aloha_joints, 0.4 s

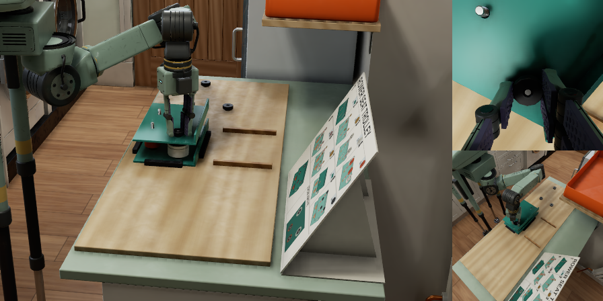R joints -41 102 65 125 65 103 156, 547 -143 96, 0 0 -100, 91 41 0, 27. Torso joints 619. Base. Camera 617 -1783 796, 2 91 -42, 100 -2 2
[-0.716, 1.787, 1.133, 2.177, 1.137, 1.789, 2.727, 0.22, 0.619, 0.000, 0.000, 0.000]

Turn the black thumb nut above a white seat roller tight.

[-0.717, 1.787, 1.130, 2.176, 1.135, 1.792, 2.739, 0.32, 0.619, 0.000, 0.000, 0.000]
